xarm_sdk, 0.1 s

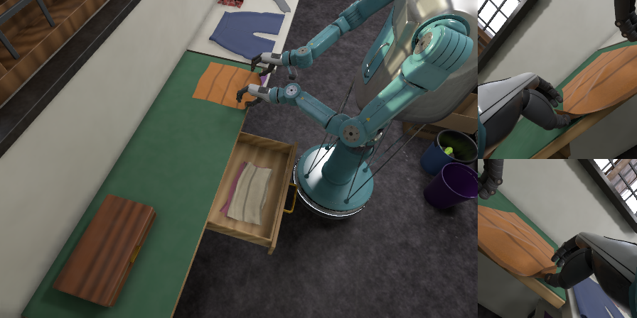R 554 -69 815, 52 0 -86, 86 1 52, 27, tips 15 23 124, 21 66 126, 4 64 126. L 554 131 816, 52 0 -86, -86 -1 -52, 29, tips 15 -23 124, 21 -67 125, 4 -66 125. Base. Camera 369 954 1696, 12 -52 -85, -96 -29 4
right.set_servo_cartesian([553.7, -69.4, 815.1, 149.0, 0.4, 90.4])
right.set_gripper_position(237)
right.move_thumb(15.3, 23.4, 124.3)
right.move_index(21.4, 66.1, 125.6)
right.move_middle(4.2, 64.3, 125.7)
left.set_servo_cartesian([554.1, 130.9, 816.1, -148.9, -0.1, -89.6])
left.set_gripper_position(254)
left.move_thumb(15.4, -22.9, 124.3)
left.move_index(20.7, -66.9, 125.3)
left.move_middle(4.1, -66.3, 125.1)
base.move(0.0, 0.0, 0.0)

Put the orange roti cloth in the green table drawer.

right.set_servo_cartesian([551.6, -69.9, 813.2, 152.2, 0.2, 90.4])
right.set_gripper_position(157)
right.move_thumb(15.3, 27.4, 124.3)
right.move_index(21.4, 60.1, 125.6)
right.move_middle(4.2, 58.3, 125.7)
left.set_servo_cartesian([551.9, 131.8, 813.5, -151.8, 0.0, -89.5])
left.set_gripper_position(182)
left.move_thumb(15.4, -26.9, 124.3)
left.move_index(20.7, -61.9, 125.3)
left.move_middle(4.1, -61.3, 125.1)
